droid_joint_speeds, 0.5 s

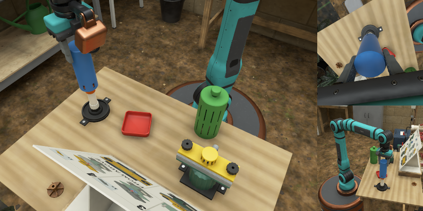R joints 35 -7 95 0 92 -109, 487 -295 254, 0 0 -100, -96 27 0, 56. Camera 879 164 695, -57 -31 -76, -49 87 1

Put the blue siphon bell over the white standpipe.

[0.00, 0.00, 0.31, 0.00, -0.30, 0.00, 0.57]
